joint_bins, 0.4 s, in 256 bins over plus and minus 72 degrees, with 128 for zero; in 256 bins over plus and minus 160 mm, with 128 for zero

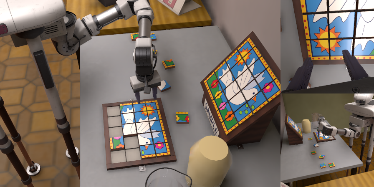R joints -1 107 84 119 75 87 -21, 458 -365 73, 6 -2 -100, -99 12 -6, 59. Torso joints 616. Base. Camera 89 -1083 960, 29 62 -73, 90 -43 -1

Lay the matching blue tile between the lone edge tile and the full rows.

104 123 129 124 128 129 142 137 128 128 128 128
